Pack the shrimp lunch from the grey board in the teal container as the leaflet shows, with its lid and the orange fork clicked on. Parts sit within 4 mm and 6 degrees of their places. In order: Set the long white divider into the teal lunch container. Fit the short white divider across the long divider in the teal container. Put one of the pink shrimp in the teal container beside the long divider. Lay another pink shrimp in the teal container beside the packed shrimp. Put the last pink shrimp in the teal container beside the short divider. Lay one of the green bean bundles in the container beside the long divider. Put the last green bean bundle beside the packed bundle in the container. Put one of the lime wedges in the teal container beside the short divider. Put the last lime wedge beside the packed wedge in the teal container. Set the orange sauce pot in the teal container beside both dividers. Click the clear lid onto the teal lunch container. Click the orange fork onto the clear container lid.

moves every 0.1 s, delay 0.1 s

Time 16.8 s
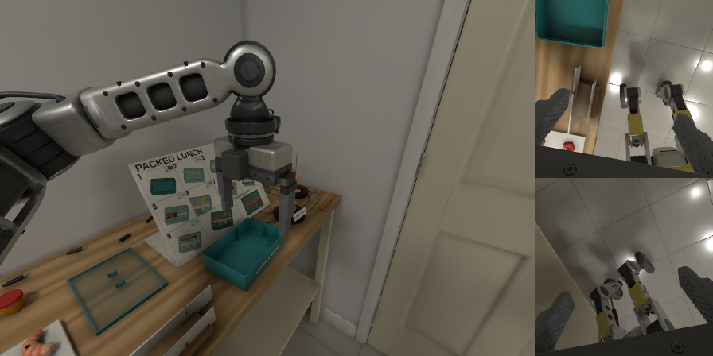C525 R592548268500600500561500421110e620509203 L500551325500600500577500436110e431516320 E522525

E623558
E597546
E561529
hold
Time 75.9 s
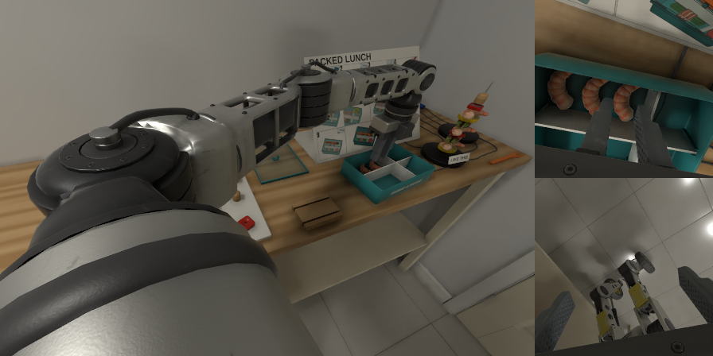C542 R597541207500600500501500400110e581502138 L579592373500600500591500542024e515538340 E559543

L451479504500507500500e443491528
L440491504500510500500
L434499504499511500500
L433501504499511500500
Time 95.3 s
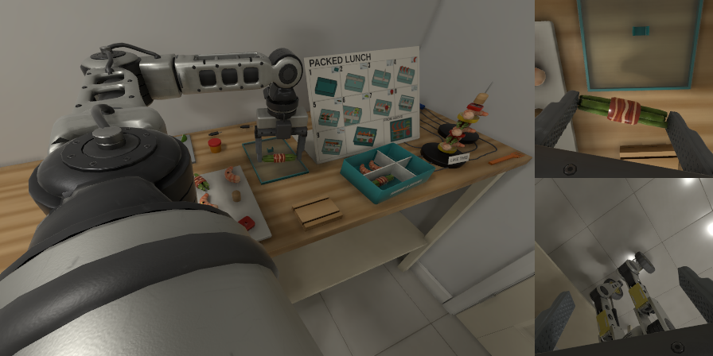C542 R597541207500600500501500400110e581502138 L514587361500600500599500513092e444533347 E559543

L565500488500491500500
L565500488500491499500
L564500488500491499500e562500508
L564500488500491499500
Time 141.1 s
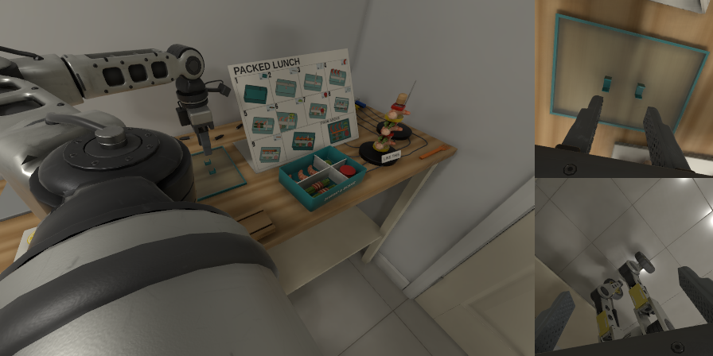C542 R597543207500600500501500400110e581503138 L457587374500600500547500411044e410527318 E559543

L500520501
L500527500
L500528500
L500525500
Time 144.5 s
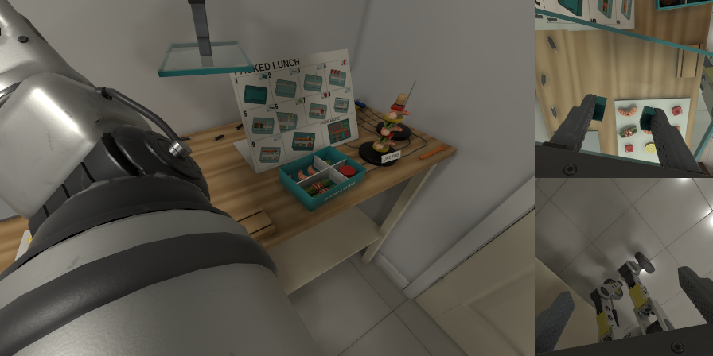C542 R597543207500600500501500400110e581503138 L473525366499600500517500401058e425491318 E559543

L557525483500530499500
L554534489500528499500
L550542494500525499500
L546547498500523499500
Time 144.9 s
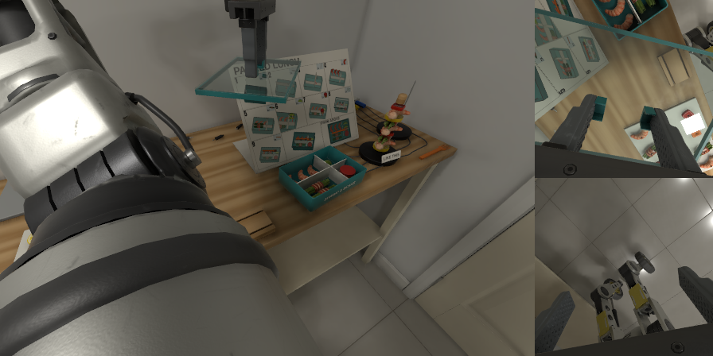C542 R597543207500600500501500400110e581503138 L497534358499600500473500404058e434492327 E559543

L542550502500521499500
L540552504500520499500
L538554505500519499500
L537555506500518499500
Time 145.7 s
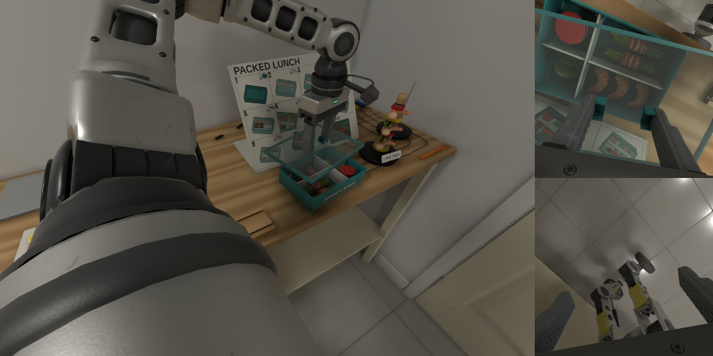C542 R597543207500600500501500400110e581503138 L531577360499600499424499435058e465498345 E559543

L513519504501506499500
L507511503501503499500
hold
L500501501500501500500
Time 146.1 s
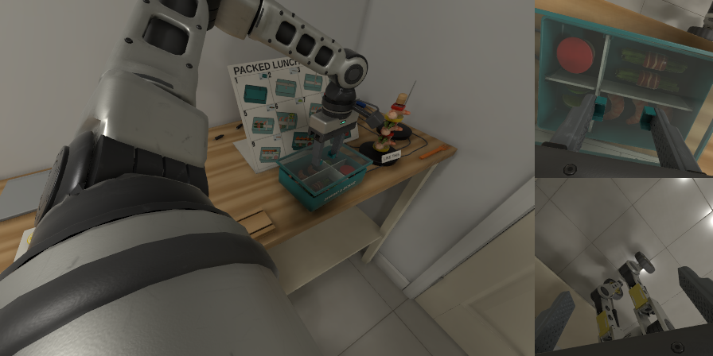C542 R597543207500600500501500400110e581503138 L538587361500600500417500444058e474501347 E559543

hold
hold
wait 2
L500501500
L500503500
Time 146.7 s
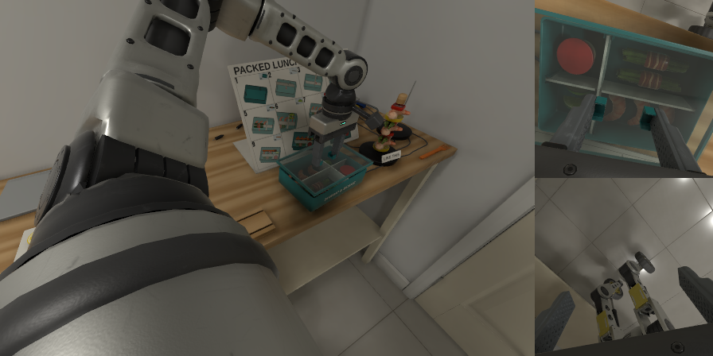C542 R597543207500600500501500400110e581503138 L538587362500600500417500445058e474502347 E559543

L500505500
L500505500
L500505500
L500505500
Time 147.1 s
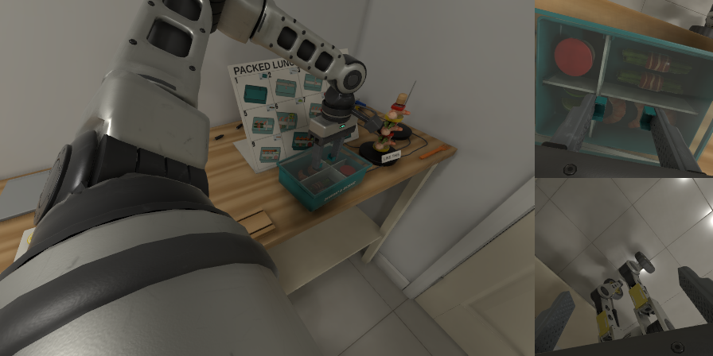C542 R597543207500600500501500400110e581503138 L538589362500600500417500445058e475502347 E559543

L500505500
L500504500
L500502500
L500501500
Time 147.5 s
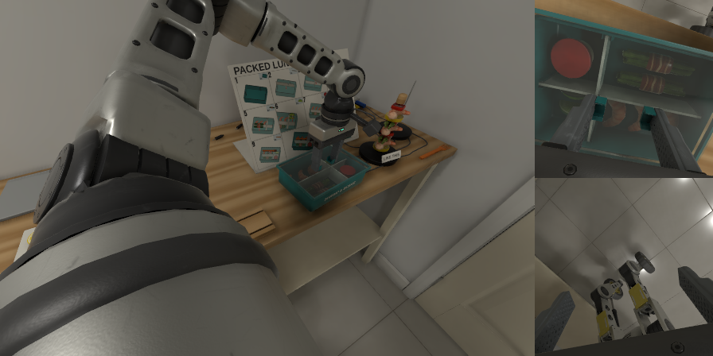C542 R597543207500600500501500400110e581503138 L538591362500600500417500445058e475503347 E559543

L500502500
L500504500
L500505500
L500505500
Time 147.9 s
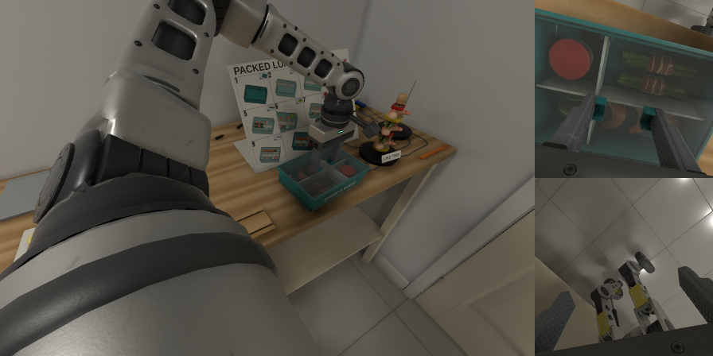C542 R597543207500600500501500400110e581503138 L538593362500600500417500445058e476503347 E559543

L500504500
L500506500
L500508500
L500510500
L499512500
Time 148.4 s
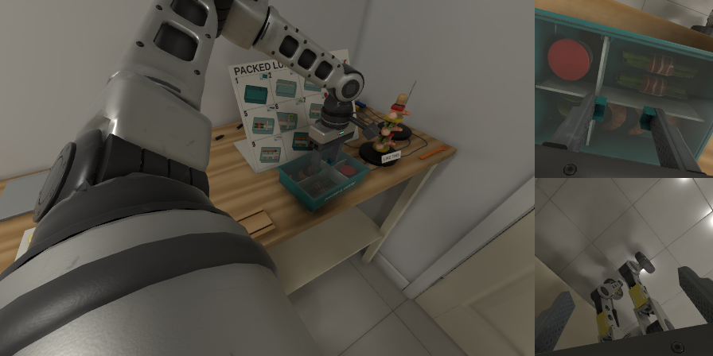C542 R597543207500600500501500400110e581503138 L538593362500600500417500445058e477504348 E559543

L499514500
L499516500
L500517500
L500501501
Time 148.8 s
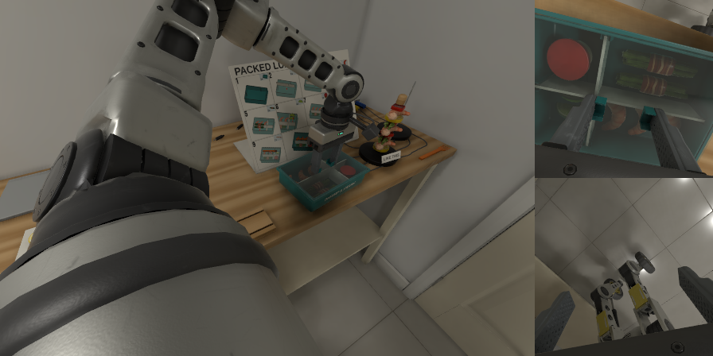C542 R597543207500600500501500400110e582503138 L538593362500600500417500445058e477504348 E559543

hold
hold
hold
hold
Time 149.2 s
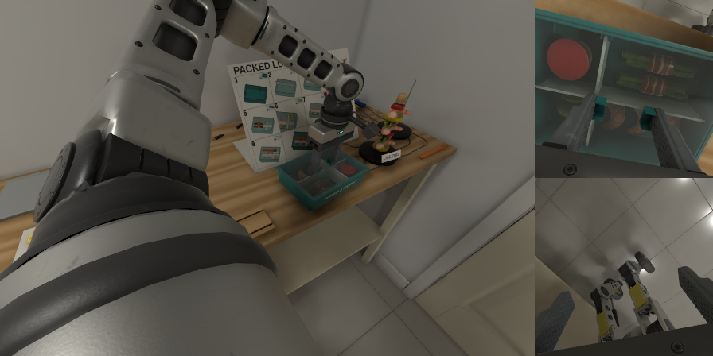C542 R597543207500600500501500400110e581503138 L538593362500600500417500444058e476504348 E559543

hold
hold
hold
hold
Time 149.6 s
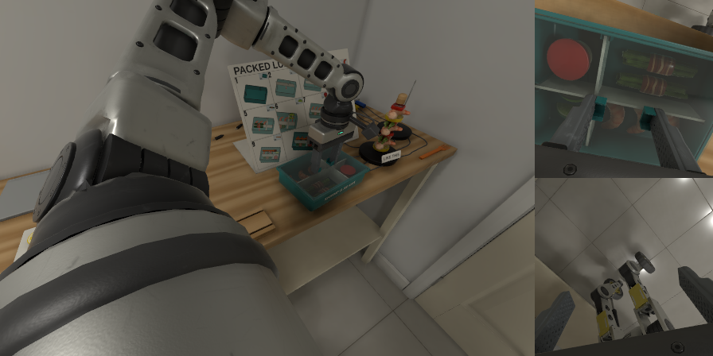C542 R597543207500600500501500400110e581503138 L538593362500600500417500444058e476504348 E559543

hold
hold
hold
hold
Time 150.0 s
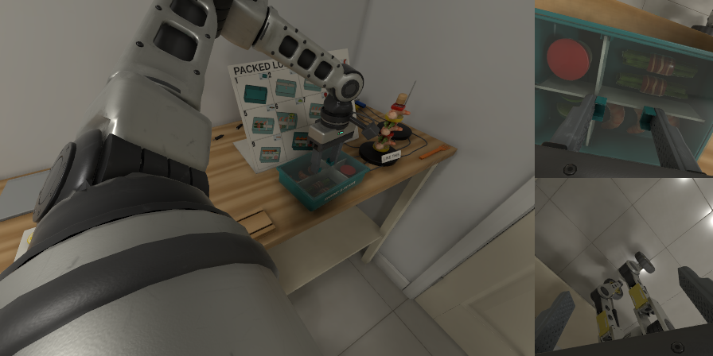C542 R597543207500600500501500400110e581503138 L538593362500600500417500444058e476504348 E559543

hold
hold
L500501499500500500510
hold
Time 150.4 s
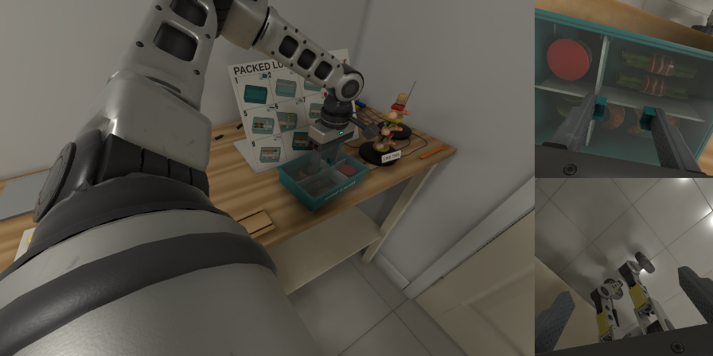C542 R597543207500600500501500400110e581503138 L538593362500600500417500444058e476504348 E559543

hold
L500501500
L500499500
L500490500
L500478500
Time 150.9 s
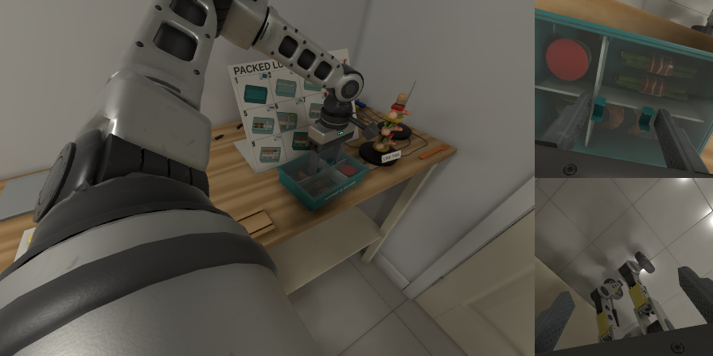C542 R597543207500600500501500400110e581503138 L538593362500600500417500444068e476504348 E559543

L500468500
L500466500
L500474500
L500485500
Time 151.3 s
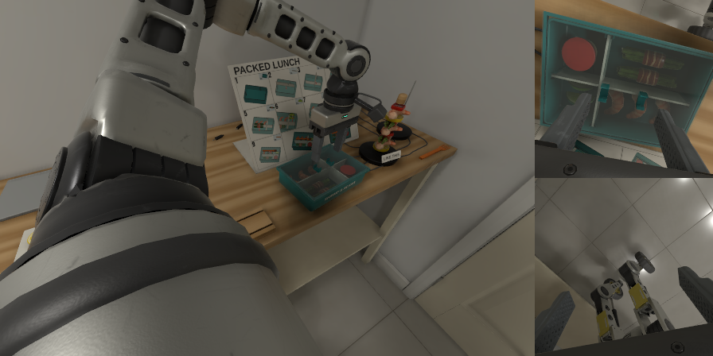C542 R597543207500600500501500400110e581503138 L538580362500600500417500444068e472499346 E559543

L500494500
hold
L500500500
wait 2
B500500493
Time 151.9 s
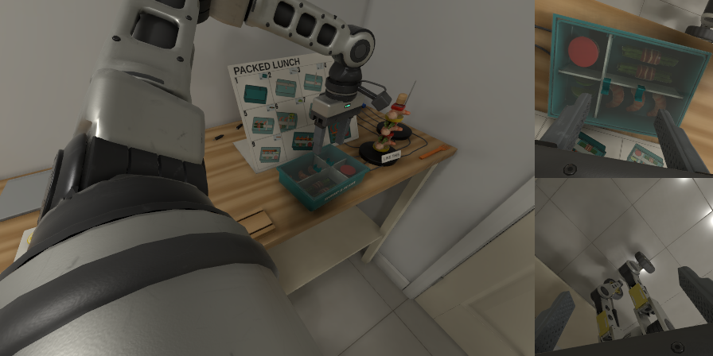C542 R597543207500600500501500400110e581503138 L538577362500600500417500444068e471499345 E559543

B500500479
L501500499 B500500464
R500501499 B500500452
B500500441
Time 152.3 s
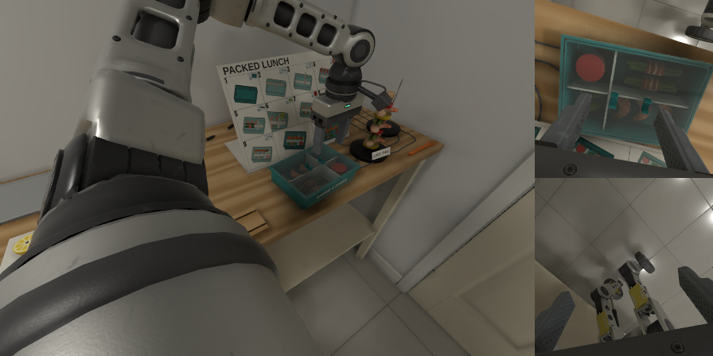C542 R597543207500600500501500400110e581503138 L538577362500600500417500444068e472499345 E559543

R500500499 L501500500 B500500433
B500500428
R500500499 B500500426
B500500427
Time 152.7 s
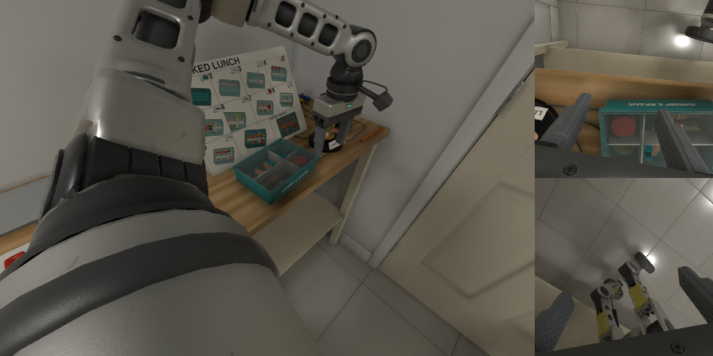C542 R597543206500600500501500400110e581503137 L538577362500600500417500444068e472499345 E559543

B500500432
B500500440
B500500451
R500500501 L499500500 B500500463
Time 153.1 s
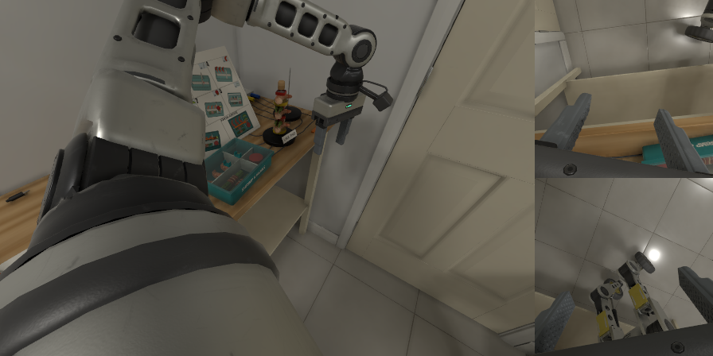C542 R597543206500600500501500400110e581503137 L538577362500600500417500444068e472499345 E559543

B500500477
B501500492
R500500501 L498500501 B507500506
B519500517
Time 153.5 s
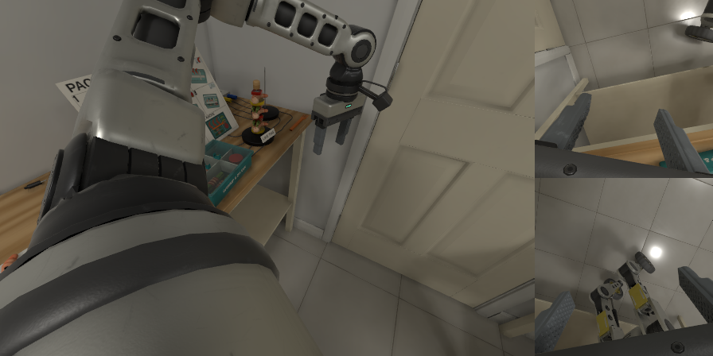C542 R597543206500600500501500400110e581503138 L538577362500600500417500444068e472499346 E559543

L501501501 B532501527
R503501502 L502502501 B543501536
B552502543
R500500502 B559503549
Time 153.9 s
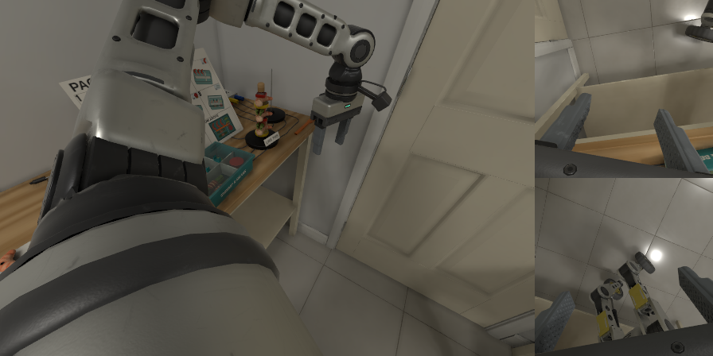C542 R598543207500600500501500400110e586503141 L538577362500600500417500444068e472499347 E559543

L500500501 B564503553
B565503554
B564503553
B559503550
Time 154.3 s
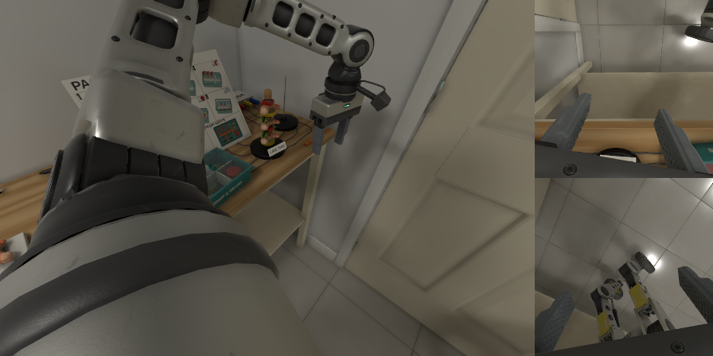C542 R597543207500600500501500400110e586503142 L537577362500600500417500444068e471499347 E559543

B553502545
B544502537
B534501528
B522501519
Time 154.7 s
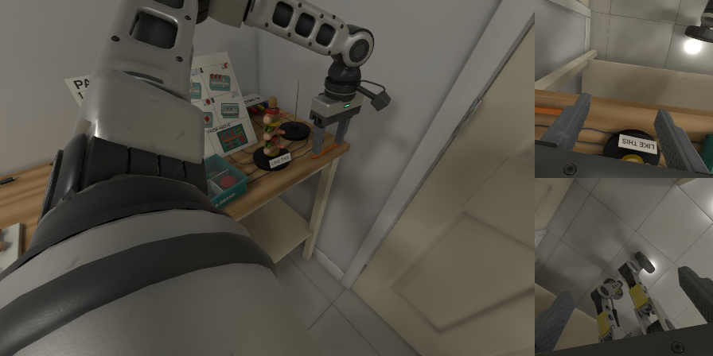C542 R597543207500600500501500400110e583503139 L537577362500600500417500444068e471499346 E559543

R499499498 L500499499 B509500509
hold
hold
hold
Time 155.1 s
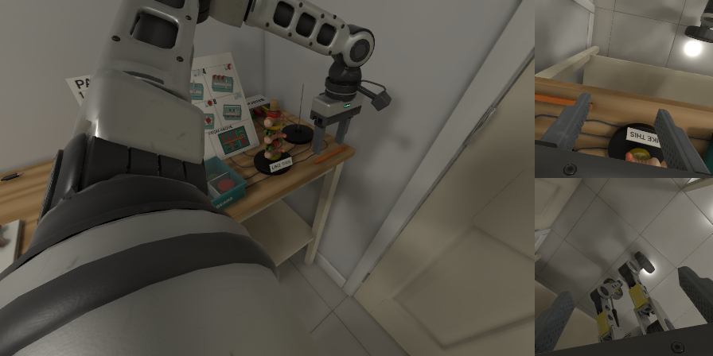C542 R597543207500600500501500400110e581503138 L538577362500600500417500444068e471499345 E559543

hold
hold
hold
hold
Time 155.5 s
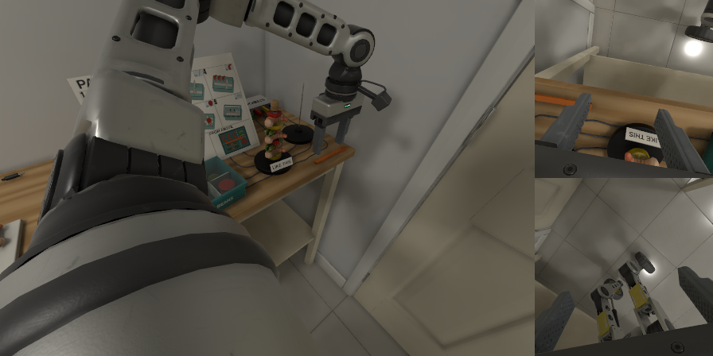C542 R597543207500600500501500400110e581503138 L538577362500600500417500444068e471499345 E559543

B508500497
B523500491
B539499484
B548499481
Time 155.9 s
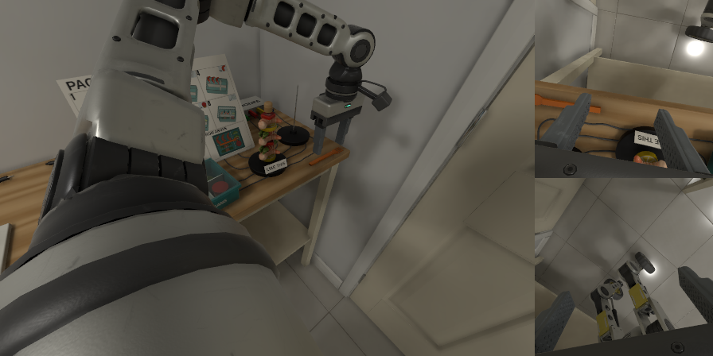C542 R598543207501600500501500400110e582503138 L538577362500600500417500445068e472499346 E559543

B547499482
B537500485
B521500491
hold
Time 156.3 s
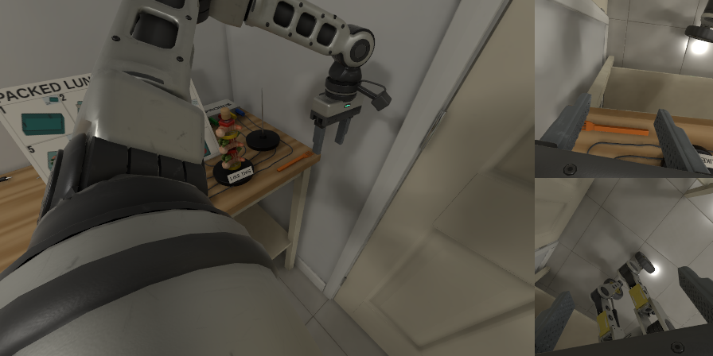C543 R597543207500600500501500400110e581503137 L537577362499600500417500444068e471499345 E559543

hold
hold
hold
hold
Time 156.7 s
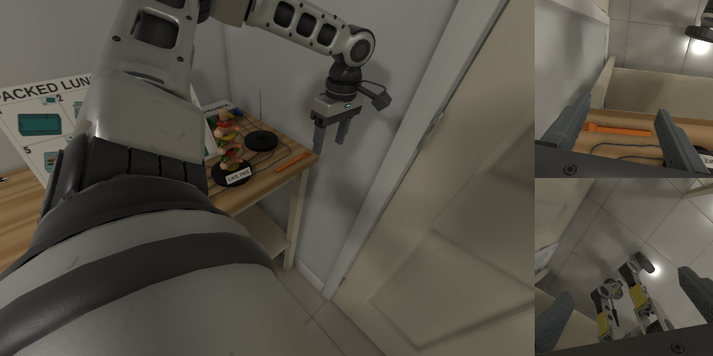C542 R597543207500600500501500400110e581503138 L538577362500600500417500444068e471499345 E559543

hold
hold
L496502506500488500460
L491504513500475500460
L488506518500467500467
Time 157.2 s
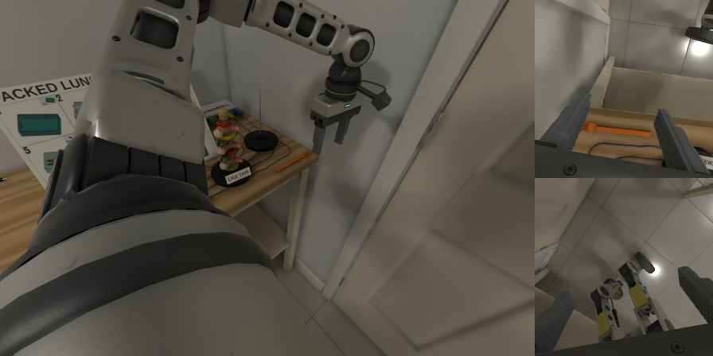C542 R597543207500600500501500400110e581503138 L537578363500600500421500439059e471499346 E559543

L487506520500463500500
L486507520500461500500
L486507521500460500500
L486507521500460500500
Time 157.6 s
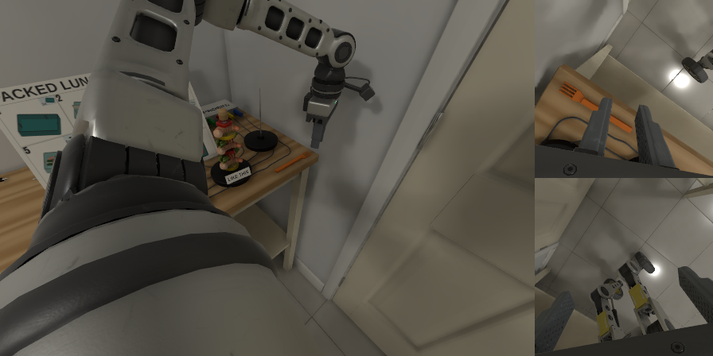C542 R597543207500600500501500400110e581503138 L532580371500600500463500407026e469500346 E559543

L486506520500460500500e499499499
L485506520500461500500e500498499
L486506520501461500500
L488506518501465500500
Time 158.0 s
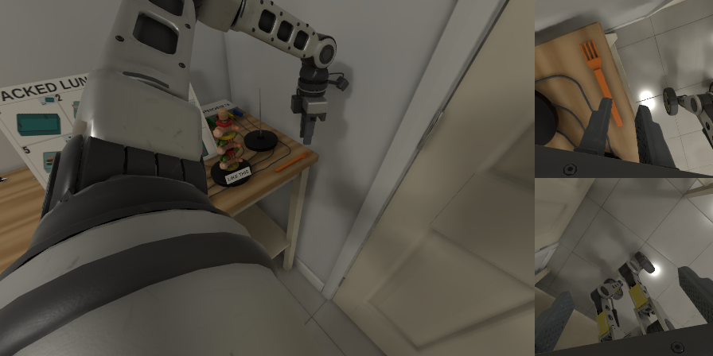C542 R597543207500600500501500400110e581503138 L525583380500600500521499402026e468500346 E559543

L489505516500470500500
L492503511500479500500
L496502506500488500500
L499501502500495500500
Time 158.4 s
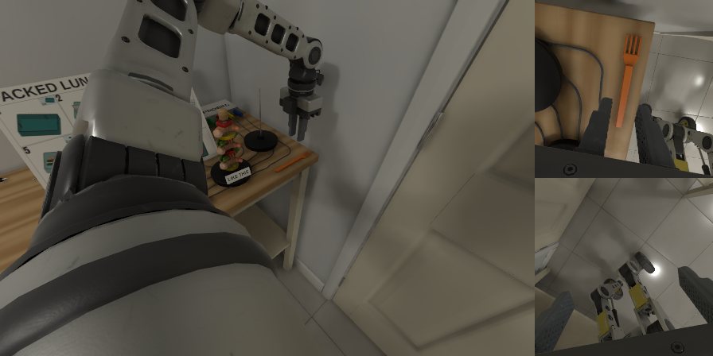C542 R597543207500600500501500400110e581503138 L521585387500600500563500422026e468501346 E559543

hold
hold
L500512498
L500524496
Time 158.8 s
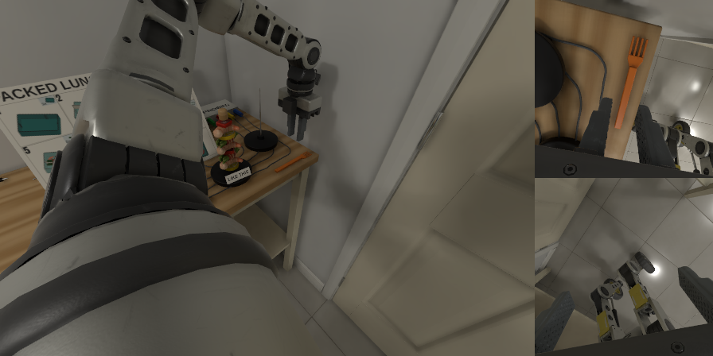C542 R597543207500600500501500400110e581503138 L520585387500600500565500424026e468501346 E559543

L500533495
L501534494
L500531496
L500526499
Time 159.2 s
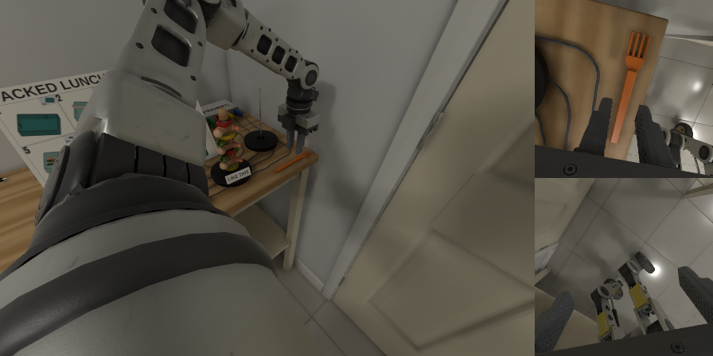C542 R597543207500600500501500400110e581503138 L521598385500600500565500424026e470506348 E559543

L500519500e509506502
L500511500e507502501
L500505500e503502501
hold
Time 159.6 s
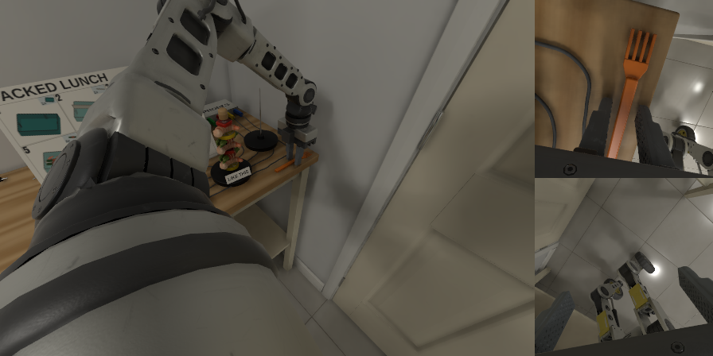C542 R597543207500600500501500400110e581503138 L520606384500600500565500424026e474509349 E559543

L500500500
hold
hold
hold
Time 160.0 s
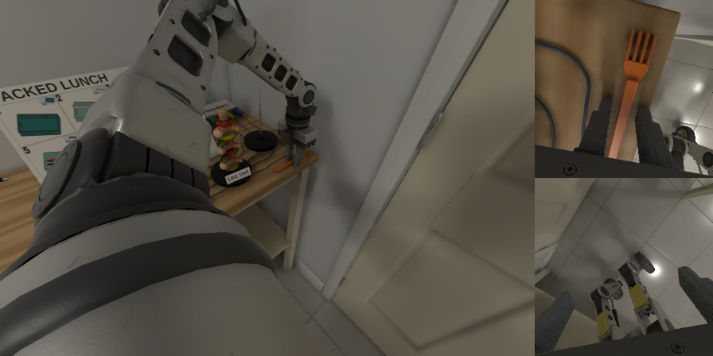C542 R597543207500600500501500400110e581503138 L520607385500600500565500424026e474509350 E559543

L500500500500500500474
hold
hold
hold
L500497500
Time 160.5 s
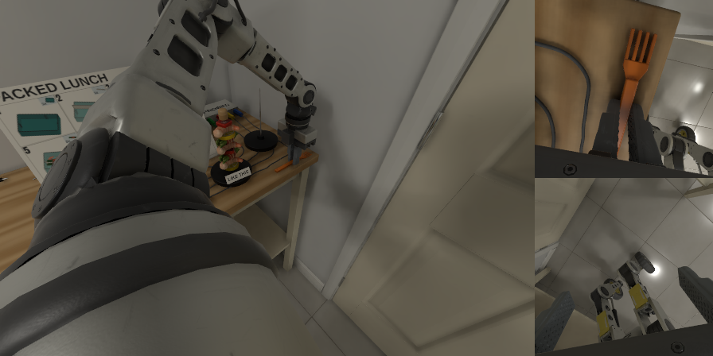C542 R597543207500600500501500400110e581503138 L520607384500600500565500424011e474509350 E559543

L500491500
L500483500
L500474501
L500464496
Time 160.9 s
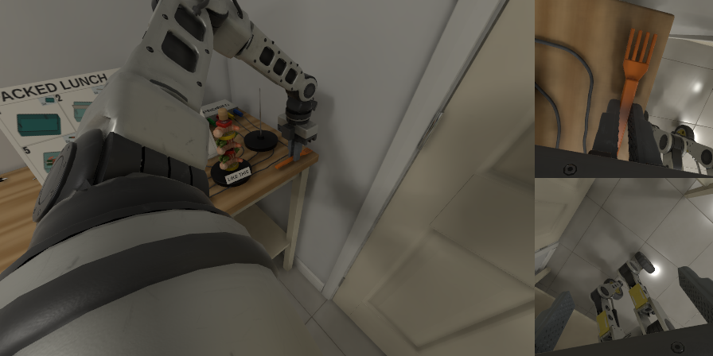C542 R597543207500600500501500400110e581503138 L521601385500600500564500424011e472507349 E559543

L502454487
L503457473
L505470456e490472484
L506485451
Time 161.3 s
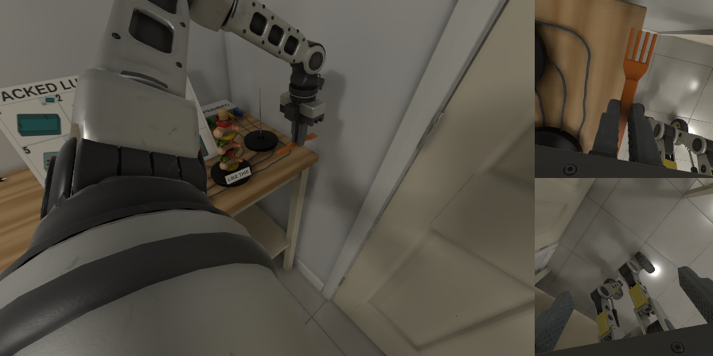C542 R597543207500600500501500400110e581503138 L522583373501600500564500424011e465495343 E559543

L505492458
L503497471
L502498483
L502499492
